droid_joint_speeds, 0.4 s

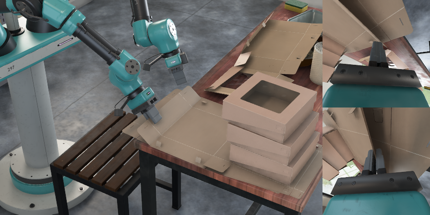R joints -7 65 70 98 -16 159, 826 -71 784, 68 7 -73, -73 -7 -69, 5. L joints -9 57 92 -70 25 110, 788 121 832, 40 3 -91, -62 75 -25, 0. Camera 1794 -1167 1835, -54 63 -57, 77 64 -2

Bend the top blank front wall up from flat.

[0.00, 0.00, 0.00, 0.00, 0.00, 0.00, 0.92, -0.11, -0.01, 0.35, -0.10, -0.05, -0.58, 1.00]
